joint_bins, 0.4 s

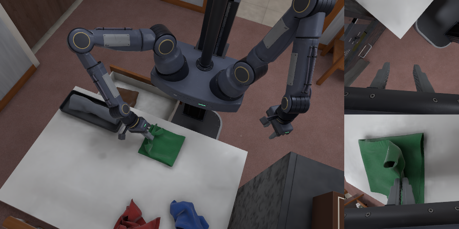R joints 43 60 33 114 -33 22 8, 389 -121 834, 0 61 -79, -1 -79 -61, 3. L joints 60 -8 26 132 -19 44 -77, 244 364 1023, 0 0 -100, -82 -57 -1, 45. Torso joints 589. Base. Camera 800 98 1940, -45 -13 -88, -36 93 5

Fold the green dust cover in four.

129 131 127 126 127 128 126 51 128 128 128 128 128 128 128 104 128 128 128 128
